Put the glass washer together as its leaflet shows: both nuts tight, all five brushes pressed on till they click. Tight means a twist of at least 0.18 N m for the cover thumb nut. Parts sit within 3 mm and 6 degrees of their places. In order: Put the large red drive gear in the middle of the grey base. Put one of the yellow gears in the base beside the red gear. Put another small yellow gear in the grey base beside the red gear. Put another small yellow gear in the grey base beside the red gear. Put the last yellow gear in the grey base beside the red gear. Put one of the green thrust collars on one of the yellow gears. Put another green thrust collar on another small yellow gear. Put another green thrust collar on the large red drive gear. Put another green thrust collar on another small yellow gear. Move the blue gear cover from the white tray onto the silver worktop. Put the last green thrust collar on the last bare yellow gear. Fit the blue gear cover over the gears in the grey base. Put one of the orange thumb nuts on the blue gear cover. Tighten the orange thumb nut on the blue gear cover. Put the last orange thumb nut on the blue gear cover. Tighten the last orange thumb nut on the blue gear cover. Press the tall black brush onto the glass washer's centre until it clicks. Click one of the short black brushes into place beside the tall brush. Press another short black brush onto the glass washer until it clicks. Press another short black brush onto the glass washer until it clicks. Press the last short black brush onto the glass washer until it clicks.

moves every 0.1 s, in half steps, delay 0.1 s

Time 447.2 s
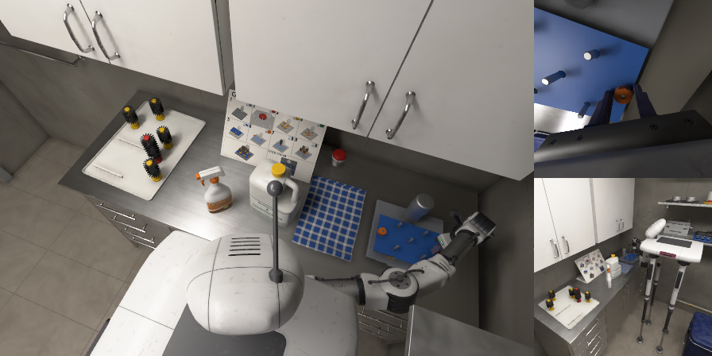C558 R667768342500600500595501530038e592704291

R500500500502390501500e500502500
R500500500502390501500
R499500502502390501500
R500500500502390501500e501508498
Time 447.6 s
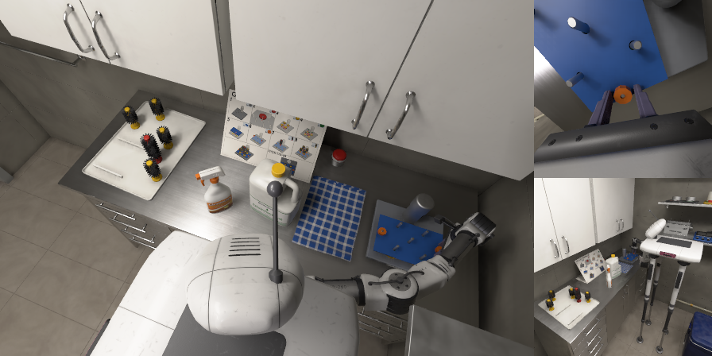C558 R667768342499600500547500588038e592705291

R500502500500390500500
R502500501501390498500
R499500502502388501500e500504500
R500500500502390501500
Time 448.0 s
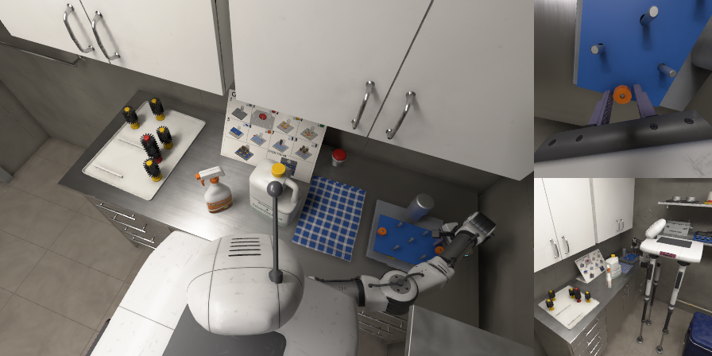C558 R667768342500600500472500596038e593707290

R500500500502390501500
R500500500502390501500e501508498
R501500498500390500500
R500500500500390500500e498500499
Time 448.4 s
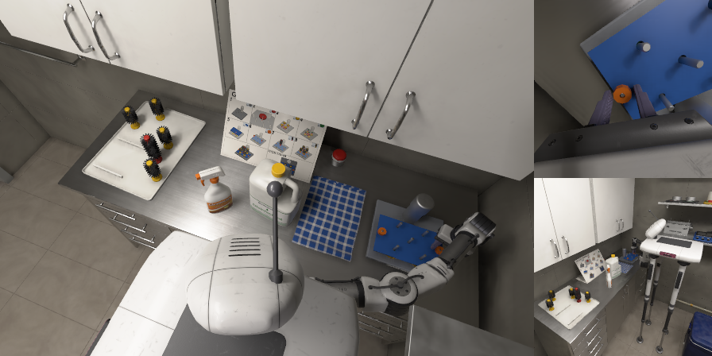C558 R667768342499600500413499549038e593708290

R500502500502388501500
R500500500502388501500
R500500500502390501500e499504498
R500500500502390499500
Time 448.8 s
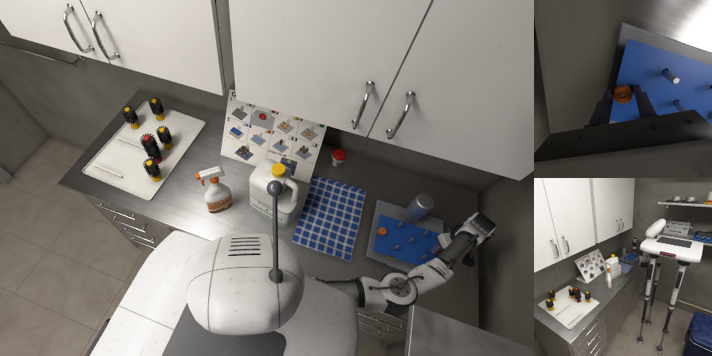C558 R667768342499600500401499483038e593709290

R500500500502390499500
R500500500500390500500e498502499
R500500500500390500500
R500500500502390501500
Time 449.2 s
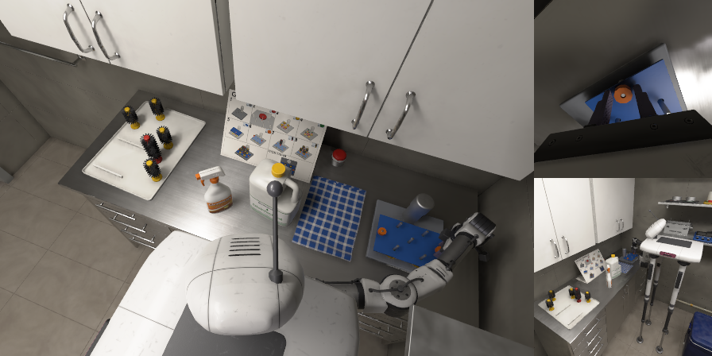C558 R667768342500600500449500414038e593710289

R500502500502412501500
R500500500500454500500
R500498500500486500500
hold
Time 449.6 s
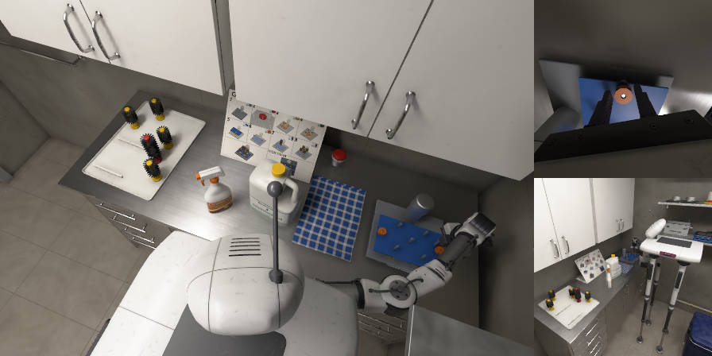C558 R667768342499600500505500400038e593711289

R501500498500500500482
hold
R500500500
hold
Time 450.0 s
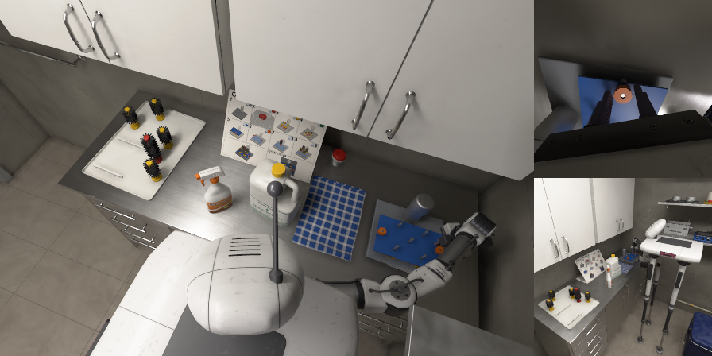C558 R667768342499600500506500400038e593711289

hold
hold
R500500500500524500500e498490499
R500500500500564500500
R500500500498596499500
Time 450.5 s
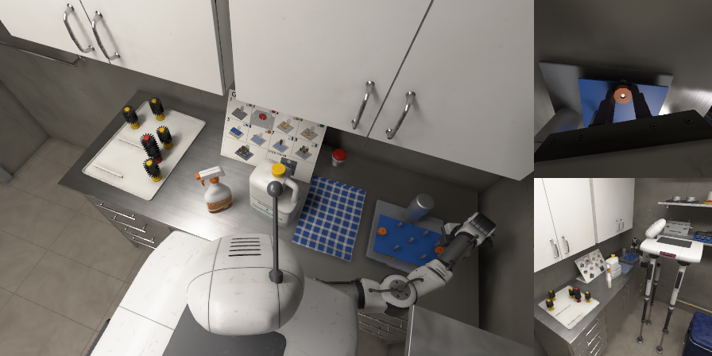C558 R667768342499600500495500400029e593711289

R499500502498610499500e499494502
R499500502498612499500
R500500500498610499500
R500500500498610501500e499496504
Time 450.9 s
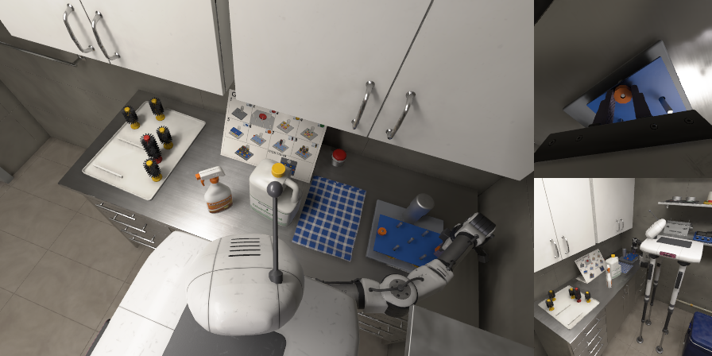C558 R667768342500600500435500424029e593710289

R500500500498610501500
R500500500498610501500
R499500502498610501500e500494508
R499500502498612501500
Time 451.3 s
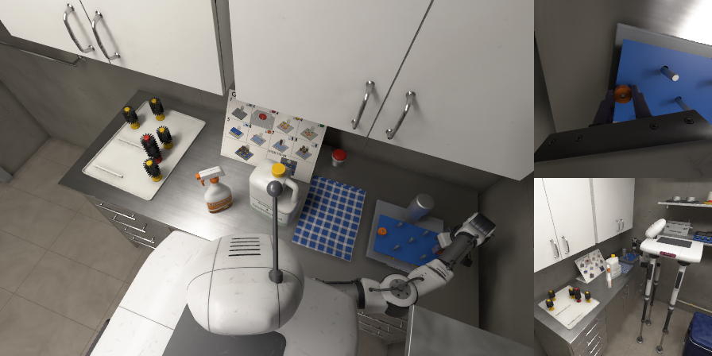C558 R667768342500600500400500490029e593709289

R499500502498612501500
R499500502498610499500e499492504
R499500502500610500500
R499500502500610500500
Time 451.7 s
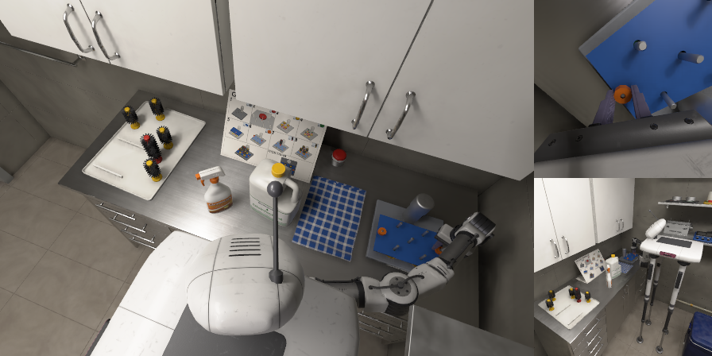C558 R667768342500600500428500570029e593708290

R499500502498610499500e499492504
R499500502498610499500
R499500502498610499500
R499500502498612499500e499492504
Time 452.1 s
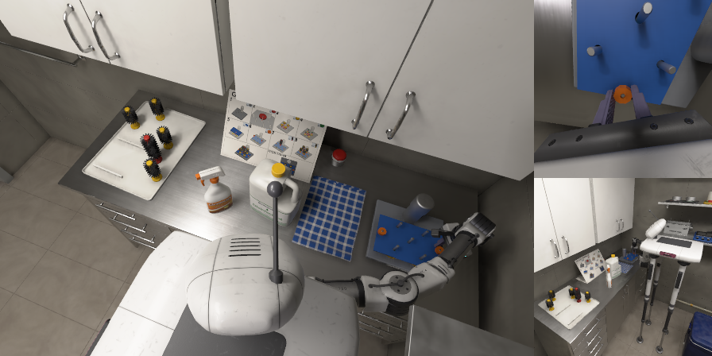C558 R667768342500600500498500600029e593707290

R499500502498612499500
R499500502498610499500e498488506
R499500502498610501500
R499500502498610501500
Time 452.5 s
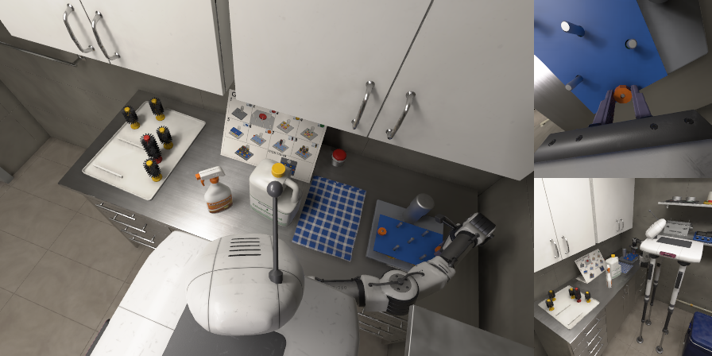C558 R667768342500600500568500573029e592705290

R499500502498610501500e496490507
R499500502498610499500
R499500502498610499500
R499500502498588499500
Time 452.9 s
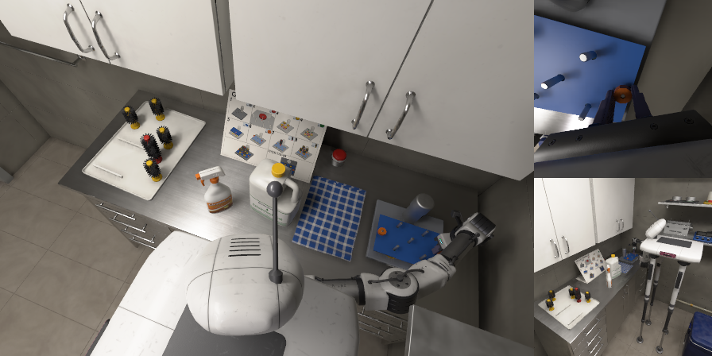C558 R667768342500600500600500505029e592703291

R499500502500546500500
R499500502500514500500
hold
hold
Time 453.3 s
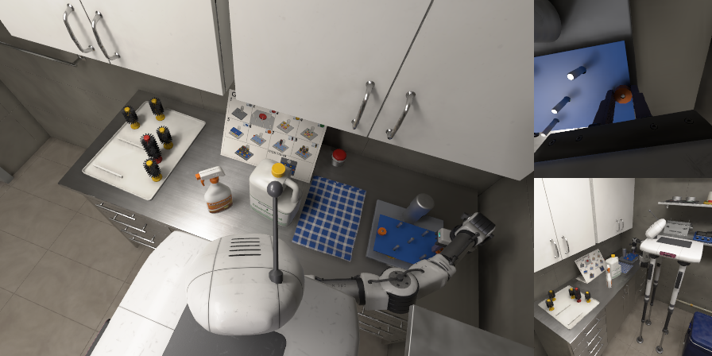C558 R667769342500600500597500474029e592703291

R499500502500498500510
R499500502500498500509
hold
hold
R500500500500492500500
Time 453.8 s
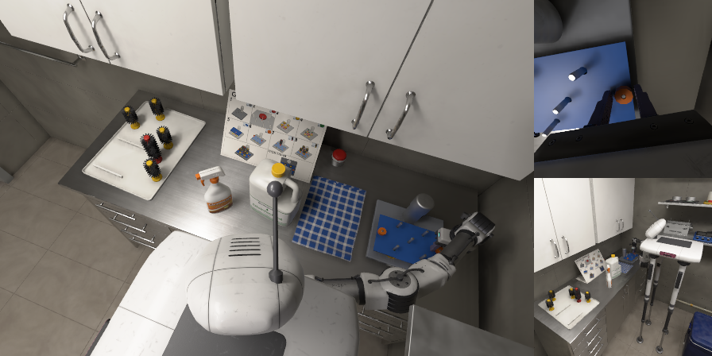C558 R667768342500600500597500475039e592703291

R501500498500458500500e499496502
R501500498502418501500
R500500500502394501500
R500500500502390501500
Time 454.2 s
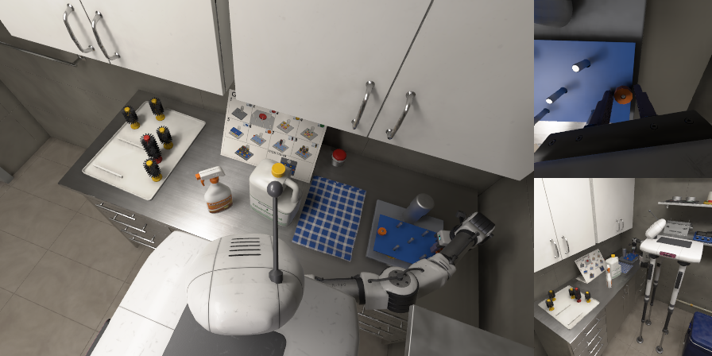C558 R667768342500600500600500502038e592703291

R500500500500390500500e502506501
R500500500500390500500
R500500500502388501500
R500502500502390501500e501504498
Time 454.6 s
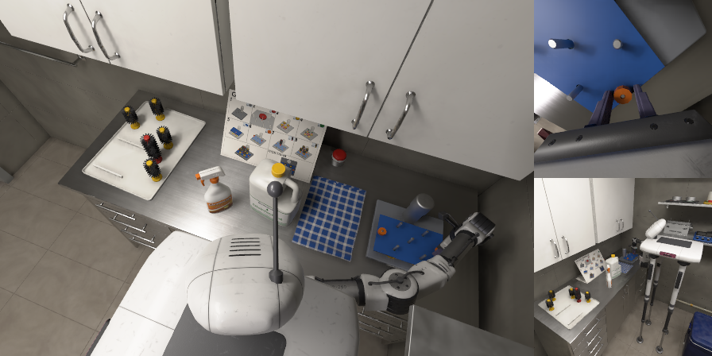C558 R667768342500600500570500571038e592705291

R500500500502390501500
R500498500500390500500
R500500500500390500500
R500502500502390501500e501506498
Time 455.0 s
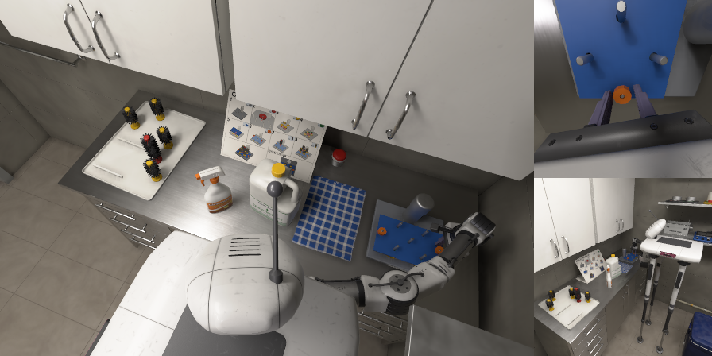C558 R667768342500600500500500600038e593706290

R500500500502388501500
R501500498502388501500
R500500500500390500500e500504500
R500502500500390500500
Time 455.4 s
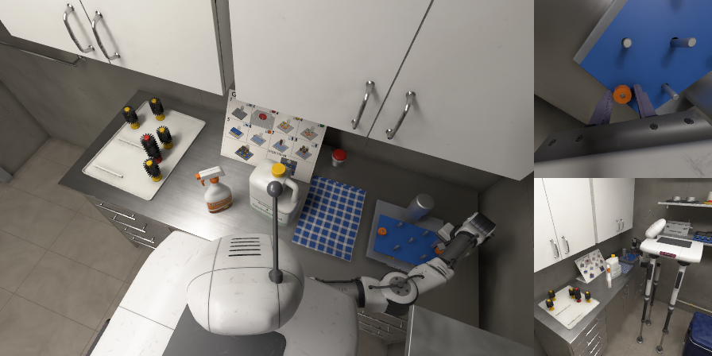C558 R667768342500600500430499571038e593708290

R500500500502390501500
R500500500502390501500e501506498
R502498501502390499500
R500500500500390500500e499500502
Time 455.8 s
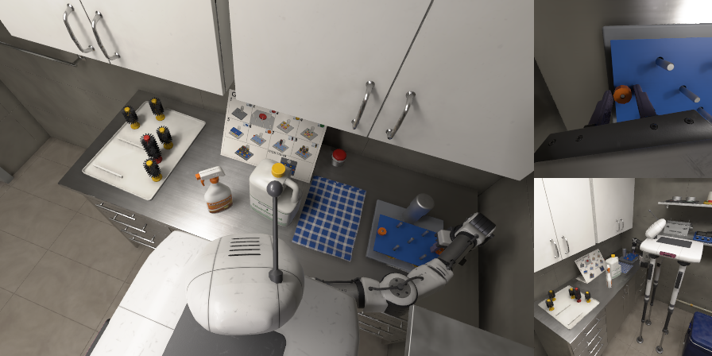C558 R667769342499600500400499503038e593709290

R500502500500390500500
R500500500502390501500
R500500500502390501500e502502501
R501500498502390501500
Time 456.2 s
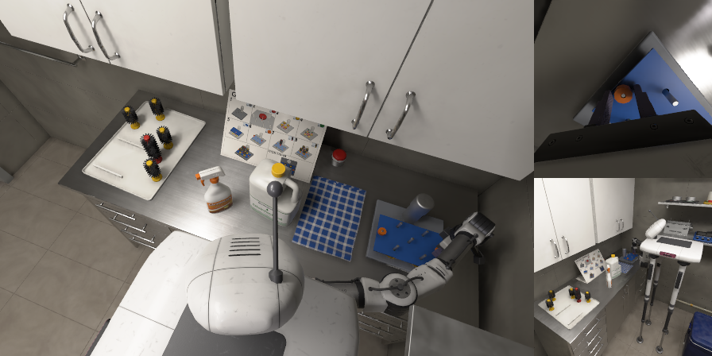C558 R667769342500600500427500432038e593710290

R500500500502388499500
R500500500502396501500e499504498
R500500500500432500500
R500498500500472500500
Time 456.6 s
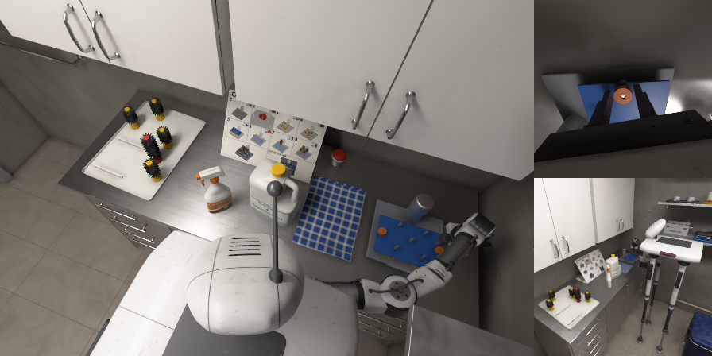C558 R667769342499600500494500400038e593711289

R500500500
R500500500500500500482
hold
hold
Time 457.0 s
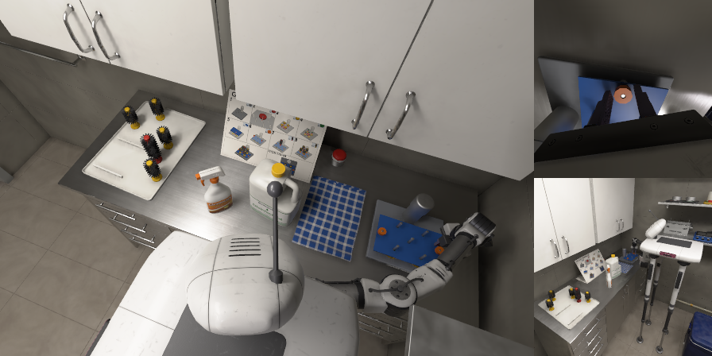C558 R667769342499600500506500400038e593711289

hold
hold
hold
R502500501500508500500
R502500501500544500500
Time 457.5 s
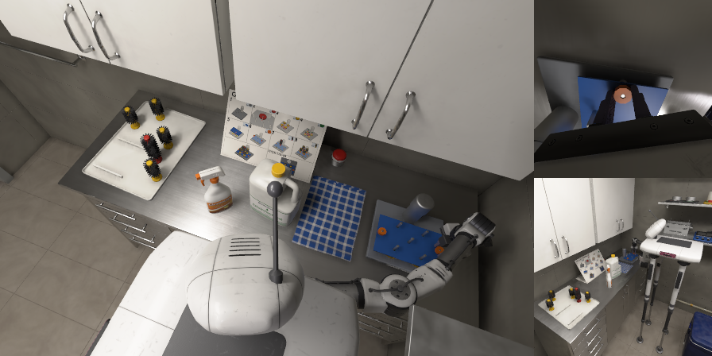C558 R667769342499600500506500400028e593711289

R502500501500582500500e498494499
R500500500498606499500
R500500500498612499500
R500500500498612499500e501494502
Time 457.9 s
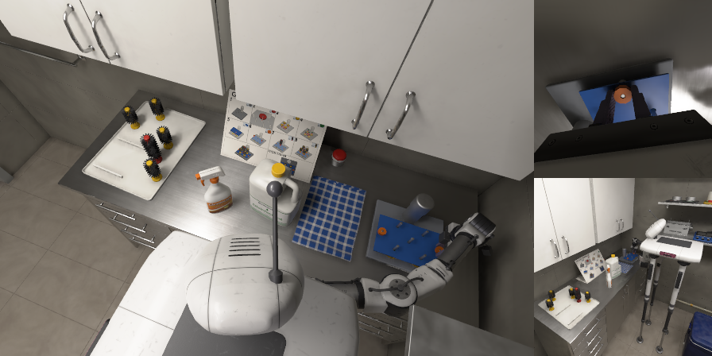C558 R667769342499600500461500408028e593710289

R500500500498610499500
R500500500498610499500
R500500500498610501500e497494503
R500500500498612501500
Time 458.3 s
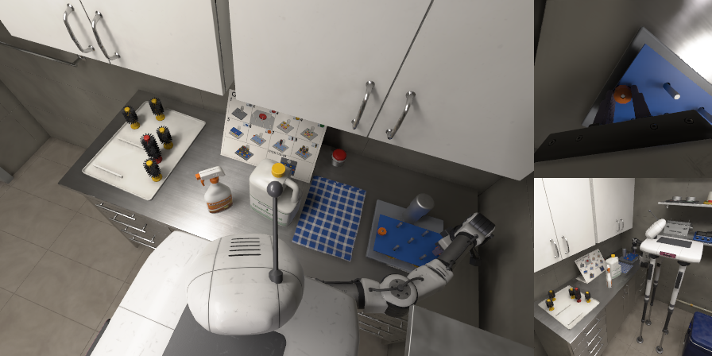C558 R667769342500600500407500462028e593710289

R500500500498612501500
R500500500498610499500e499494502
R500500500498610499500
R500500500498610499500e499490504
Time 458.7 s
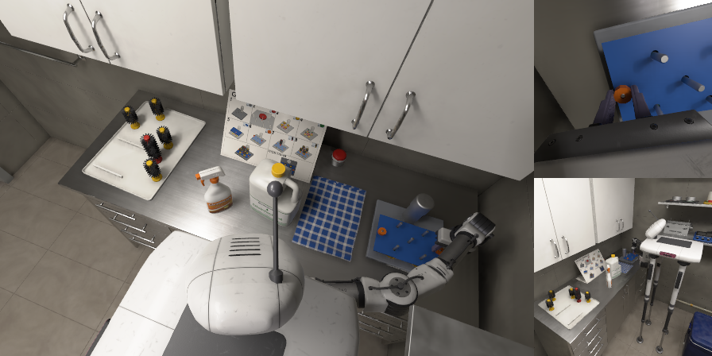C558 R667769342500600500407500538028e593709290

R500500500498610499500
R500500500498610499500
R499500502498612499500e498494501
R499500502498612499500
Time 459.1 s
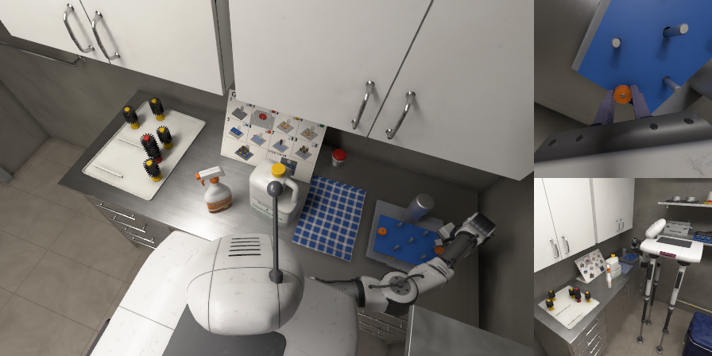C558 R667769342500600500460500592028e593708290

R499500502498610499500e499492504
R499500502498610499500
R499500502498610499500e498488506
R499500502499610502500
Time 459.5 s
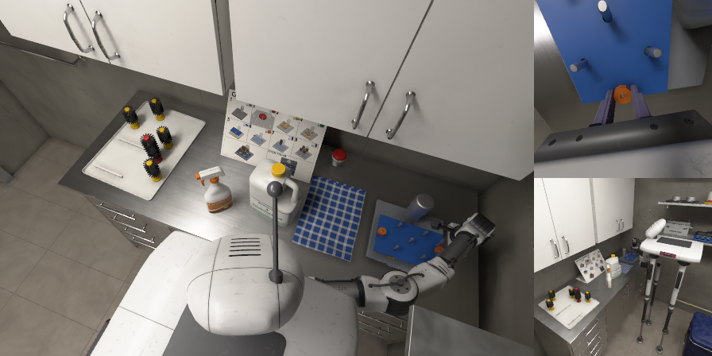C558 R667769342500600500536500593028e593706290

R499500502499610502500
R499500502498610501500e498494508
R499500502498610499500
R499500502498612499500e498488506
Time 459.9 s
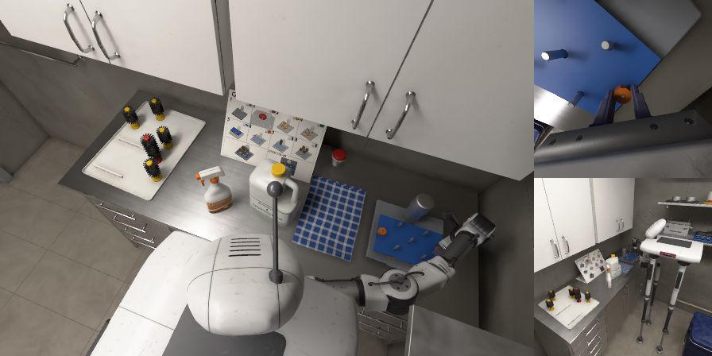C558 R667769342500600500591500542028e592705291

R499500502500604500500
R499500502500568500500
R499500502500528500500
hold
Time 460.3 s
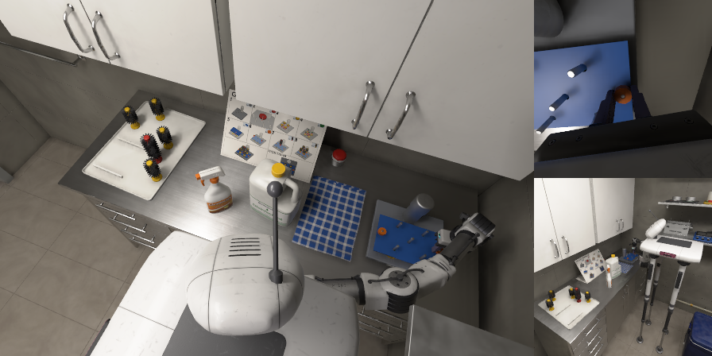C558 R667769342500600500597500477028e592703291

hold
R499500502500498500510
hold
hold
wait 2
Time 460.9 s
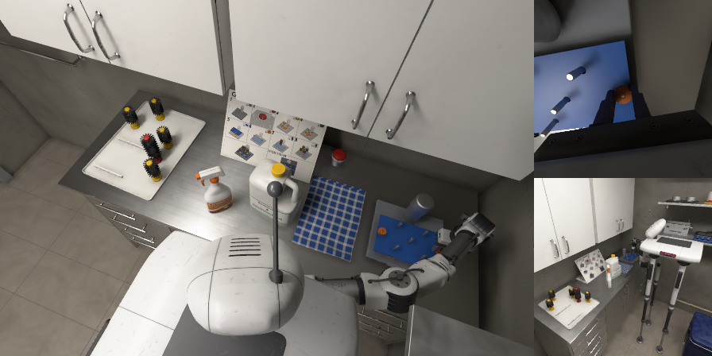C558 R667769342500600500597500475030e592703291

hold
R501500498500494500500
R501500498500458500500
R500500500502418501500e501504498
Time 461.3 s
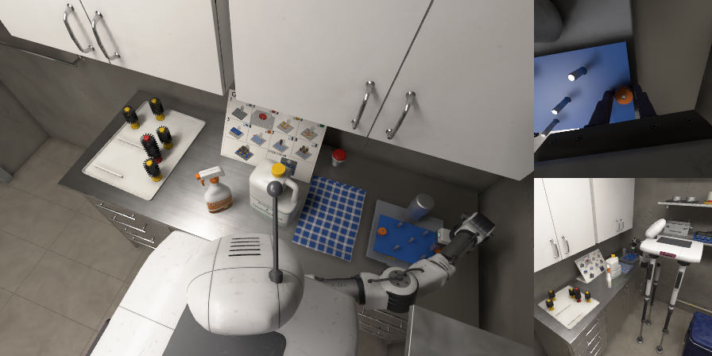C558 R667769342500600500597500476038e592703291

R500500500502394501500
R500500500502390501500
R500500500500390500500e501508498
R500500500502390501500
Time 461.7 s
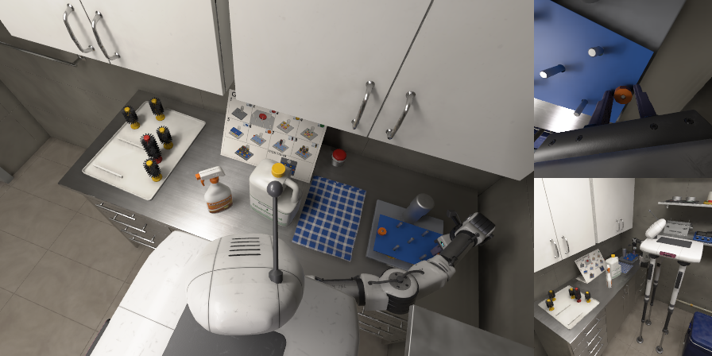C558 R667769342500600500595500531038e592705291

R500500500502388501500e500502500
R500500500502388501500
R500500500500390500500
R500500500502390501500e501506498
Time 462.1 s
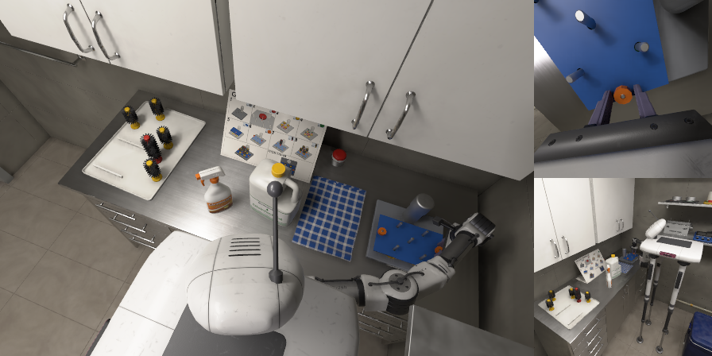C558 R667769342500600500537500593038e593706290

R500500500502390501500
R502500501502390499500
R500502500500390500500e499508498
R500500500500390500500
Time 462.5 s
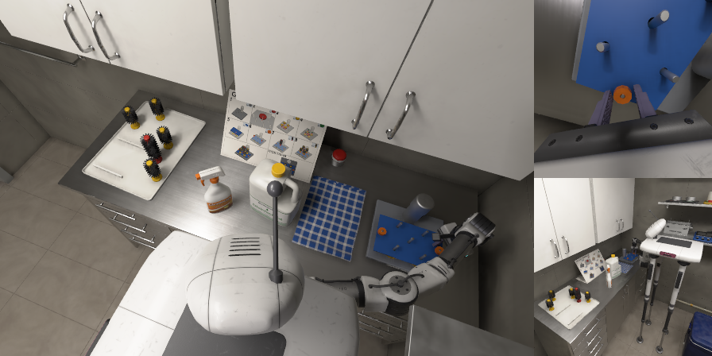C558 R667769342500600500462500593038e593707290

R500500500500390500500e500504500
R500500500502390501500
R500500500502388501500e500502500
R500500500502388501500
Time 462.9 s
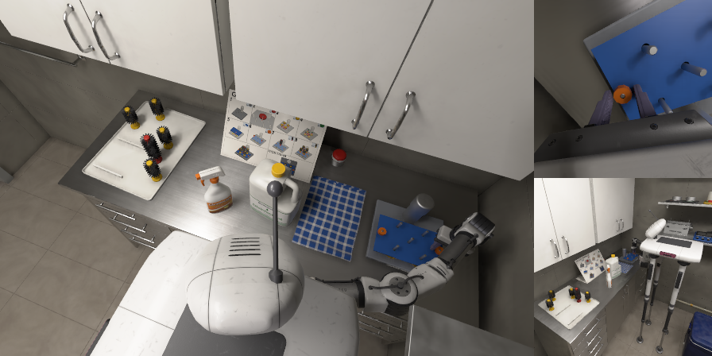C558 R667769342500600500408500540038e593709290

R500498500502390501500
R500500500500390500500e500504500
R501500498500390500500
R500500500502390501500
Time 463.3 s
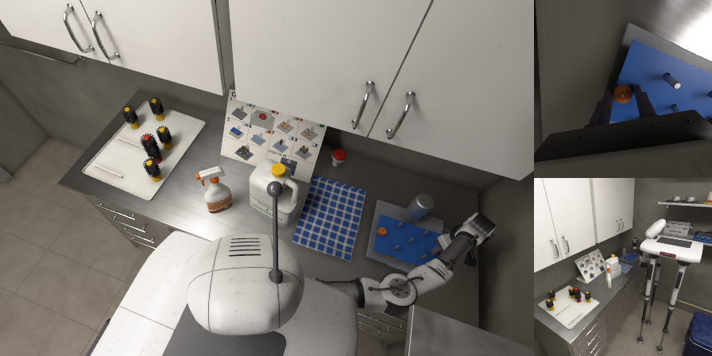C558 R667769342499600500406499465038e593710290

R500502500502390501500e499500498
R500502500502390501500
R500498500502390499500
R500500500502396501500
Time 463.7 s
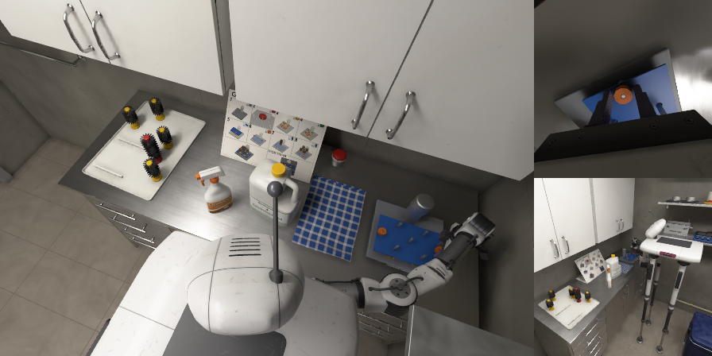C558 R667769342499600500458499409038e593710290

R500500500500432500500
R500500500500472500500
R500500500
R501500498500500500482
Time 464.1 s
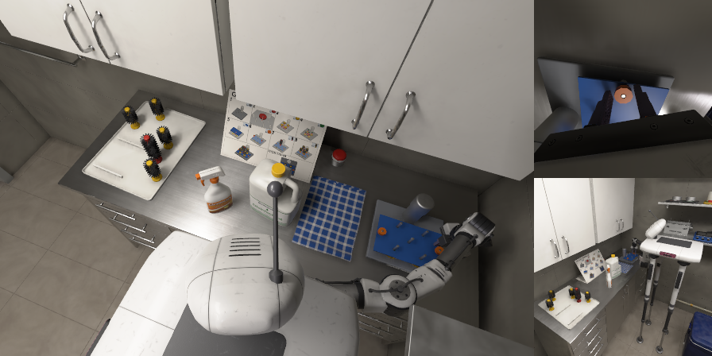C558 R667769342499600500506500400038e593712289

hold
hold
hold
hold
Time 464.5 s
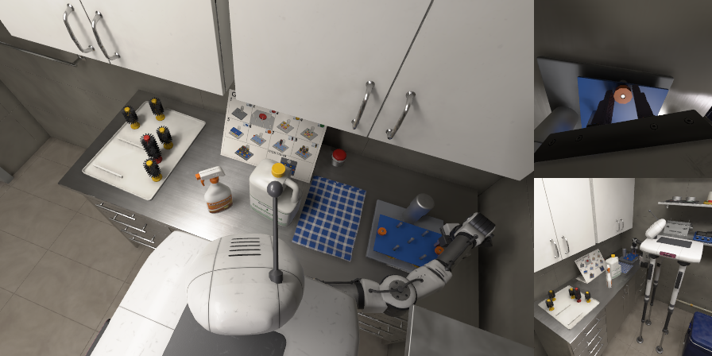C558 R667769342499600500506500400029e593712289

hold
R500500500500508500500
R500500500500542500500e501492502
R500500500500580500500
R500500500498602499500
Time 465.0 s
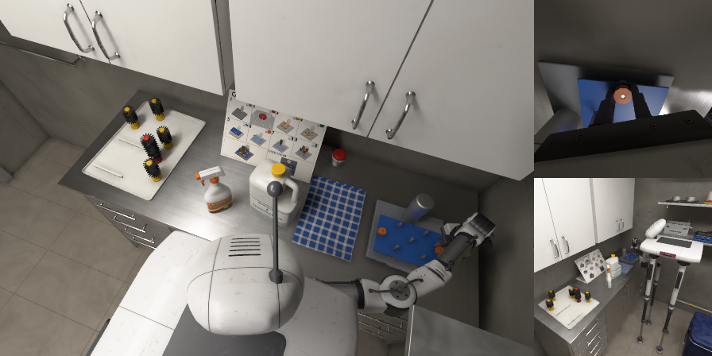C558 R667769342499600500495500400028e593711289

R500500500498608499500e501496502
R500500500498608499500
R500500500498608499500e499488502
R500500500498608501500
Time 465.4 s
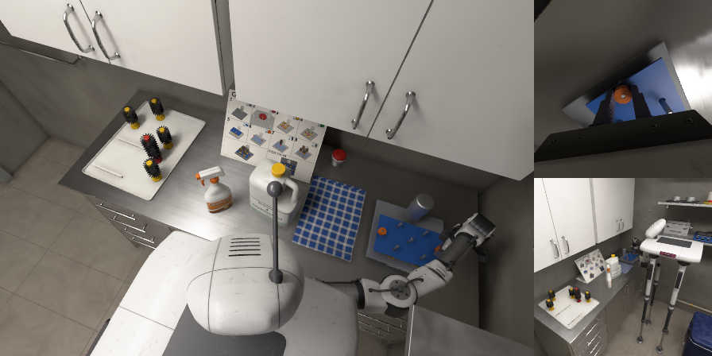C558 R667769342500600501430500429028e593710289

R500500500498608501500
R500500500498608501500
R500500500498608501500e498492506
R500500500498608501500
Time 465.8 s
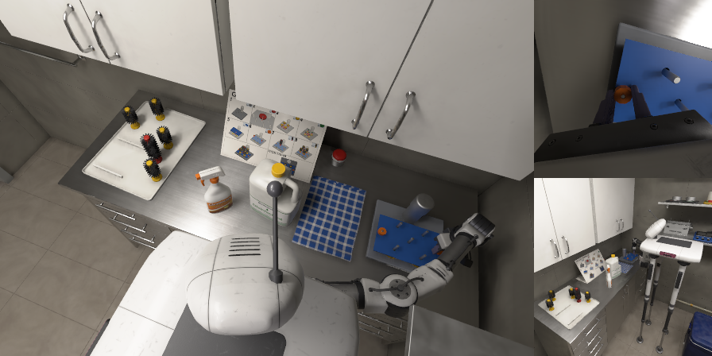C558 R667769342500600500400500496028e593710289

R500500500498608501500
R500500500498608501500e498496506
R499500502500608500500
R499500502500608500500
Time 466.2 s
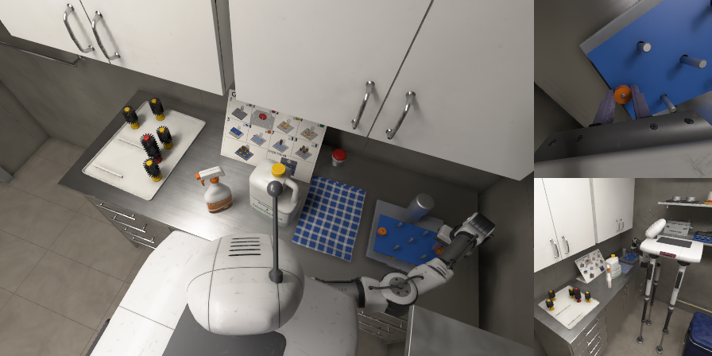C558 R667769342500600500425500566028e593708290

R499500502498608499500e498492501
R500500500498608499500
R500500500498608499500e499488504
R499500502498608499500
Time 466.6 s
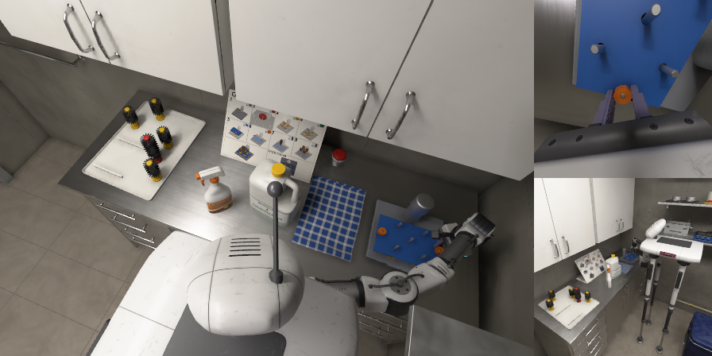C558 R667769342500600500481500598028e593707290

R499500502498608499500
R499500502498606499500e499492504
R499500502498606499500
R499500502498608501500
